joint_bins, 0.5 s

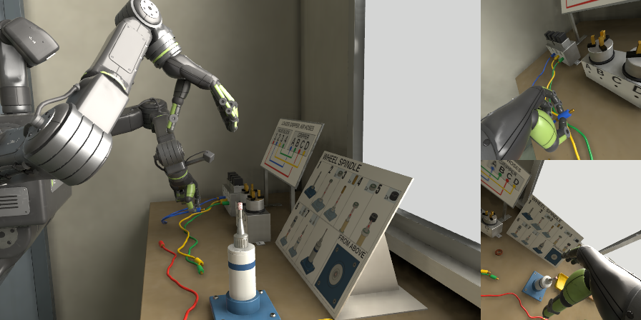R joints 99 55 -50 111 -99 111 -131, 431 -264 368, 0 0 -100, 100 0 0, 96, tips 15 -12 123, 21 106 124, 4 106 125, -13 107 122, -28 104 102. L joints 102 23 -112 112 -102 101 -15, 439 137 81, 11 -7 -99, -26 -96 4, 2, tips 20 -33 107, 21 -57 109, 6 -45 62, -10 -43 56, -22 -42 51. Torso joints 413. Base. Camera 352 -1050 418, 19 97 -15, 98 -20 -3

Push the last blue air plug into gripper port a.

129 128 128 127 128 128 128 255 128 128 128 128 128 128 128 128 128 128 128 128 128 128 128 129 136 115 101 160 123 153 0 128 128 128 128 128 128 128 128 128 128 128 128 128 128 128 127 128 128 128
